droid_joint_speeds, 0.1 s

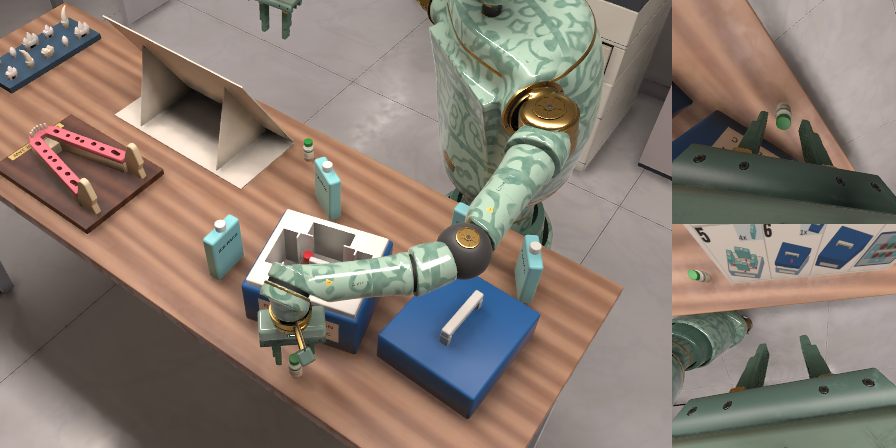R joints 131 68 -102 112 -120 120 -41, 468 -347 217, 5 -2 -100, 69 -73 5, 44. L joints 93 42 -77 53 116 -109 -58, 640 411 63, 0 -1 -100, 98 -22 0, 44. Torso joints 218. Base. Camera 782 1094 1215, -20 -63 -75, -95 30 0

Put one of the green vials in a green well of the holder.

[0.00, 0.00, 0.00, -0.01, 0.00, 0.00, 0.00, 0.60, -0.03, -0.01, 0.00, 0.00, -0.03, 0.04, -0.01, 0.60, 0.000, 0.000, 0.000, 0.00]
